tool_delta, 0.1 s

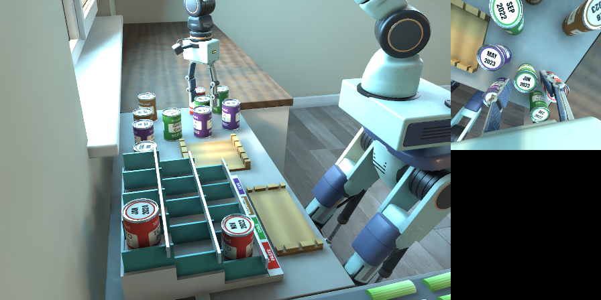R -69 434 1128, 1 100 -1, -80 1 60, 72. Base. Camera 1299, 0 48 88, 100 0 0

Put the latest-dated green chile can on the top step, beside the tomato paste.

R500500499500500500468 B500500500
